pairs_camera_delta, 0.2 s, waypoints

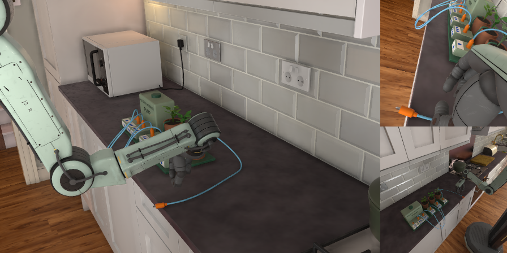R -49 167 1285, -19 92 35, -17 -39 91, 9, tips 22 36 128, 23 76 130, 8 52 89, -13 48 80. Base. Camera 711, -6 -92 -38

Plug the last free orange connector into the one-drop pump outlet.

position x=-6 y=+38 z=-6 rotation rx=-1.9 ry=-1.8 rz=+4.5 grip=+1 thumb thumb_x=+0 thumb_y=-1 thumb_z=+0 index index_x=+0 index_y=+0 index_z=+0 middle middle_x=+0 middle_y=+0 middle_z=+0 ring ring_x=+0 ring_y=+0 ring_z=+0 | base forward=-1 left=+0 turn_left=+0.0
